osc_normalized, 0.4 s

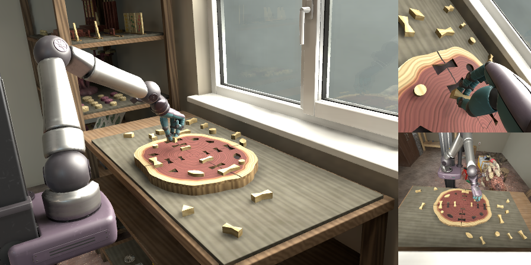R 513 328 96, 3 1 -100, 89 45 3, 4, tips 15 38 124, 24 56 125, 7 57 125, -10 43 56, -22 42 51. Base. Camera -94 -978 582, 46 83 -31, 86 -50 -6

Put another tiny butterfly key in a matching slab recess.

[0.243, -0.361, -0.004, 0.000, -0.009, -0.440, 1.00, 0.008, 0.004, -0.001, 0.000, 0.000, 0.000, 0.000, 0.000, 0.000, 0.000, 0.000, 0.000, 0.000, 0.000, 0.000, 0.000, 0.000, 0.000]
